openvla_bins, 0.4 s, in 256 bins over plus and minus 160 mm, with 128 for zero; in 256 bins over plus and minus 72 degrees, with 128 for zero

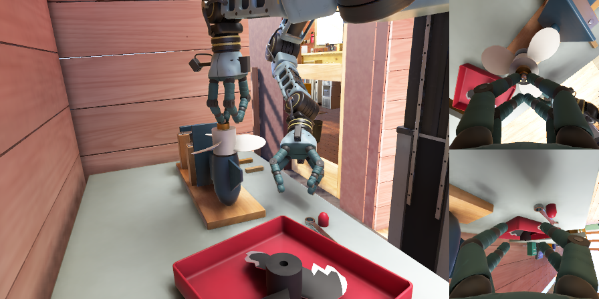R 157 77 680, -19 84 -51, 95 3 -31, 50, tips 19 -33 131, 19 33 131, -19 33 131, -19 -33 131. L 14 -71 662, 7 96 28, 49 -28 83, 7, tips 19 11 131, 19 -12 131, -19 -6 128, -19 6 128. Base. Camera 355, -7 -96 -29

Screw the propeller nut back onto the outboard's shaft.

128 128 128 128 128 128 115 128 128 128 128 128 128 128 128 128 128 128 128 116 130 123 134 209 153 0 128 128 128 128 128 128 128 128 128 128 128 128 128 128 128
